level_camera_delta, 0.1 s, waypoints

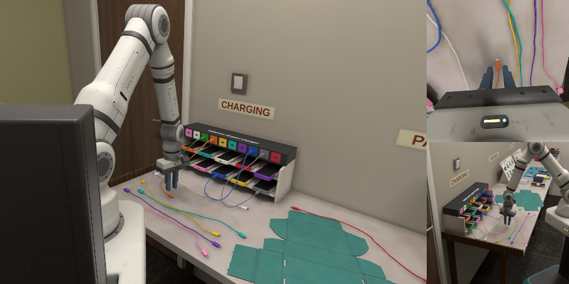R -133 486 886, 0 100 0, -69 0 -72, 21. Base. Camera 537, 2 31 95, 100 -7 0

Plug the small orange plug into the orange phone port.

R500504500500500500500 B500500500
